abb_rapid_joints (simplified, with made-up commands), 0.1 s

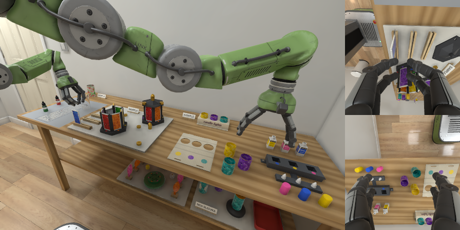R joints 58 67 -12 50 131 133 -16, 413 -719 232, 0 0 -100, 0 100 0, 126, tips 18 -74 147, 18 74 147, -18 74 147, -18 -74 147. L joints 16 -20 76 46 154 137 -62, 473 201 152, 0 -42 -91, 100 0 0, 18, tips 19 17 146, 18 -17 147, -18 -17 146, -18 17 146. Torso joints 790. Base. Camera -96 -588 499, 84 31 -44, 37 -93 4
T_ROB_R: MoveAbsJ [57.6,66.6,-11.9,50.2,131.3,132.7,-16.3], v10, fine, tool0;
T_ROB_R: g_MoveTo 126.1;
T_ROB_R: Set_thumb [18.4,-73.8,146.7];
T_ROB_R: Set_index [18.4,73.6,146.7];
T_ROB_R: Set_middle [-18.4,73.6,146.7];
T_ROB_R: Set_ring [-18.4,-73.6,146.7];
T_ROB_L: MoveAbsJ [16.0,-20.3,75.8,46.3,153.5,137.2,-61.5], v10, fine, tool0;
T_ROB_L: g_MoveTo 17.8;
T_ROB_L: Set_thumb [18.6,16.8,146.5];
T_ROB_L: Set_index [18.4,-16.9,146.8];
T_ROB_L: Set_middle [-18.4,-16.5,146.4];
T_ROB_L: Set_ring [-18.4,16.6,146.3];
Set_torso [789.9];
Set_base [0.0,0.0,0.0];

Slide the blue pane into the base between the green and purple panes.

T_ROB_R: MoveAbsJ [57.6,66.6,-11.9,50.2,131.4,132.5,-16.3], v30, fine, tool0;
T_ROB_L: MoveAbsJ [16.8,-25.9,78.9,48.0,154.0,136.3,-62.0], v300, fine, tool0;
T_ROB_L: g_MoveTo 18.1;
T_ROB_L: Set_thumb [18.5,16.9,146.4];
T_ROB_L: Set_index [18.4,-17.3,146.7];
T_ROB_L: Set_middle [-18.4,-16.6,146.0];
T_ROB_L: Set_ring [-18.4,16.7,146.2];
Set_torso [790.8];
Set_base [0.1,-0.1,0.0];
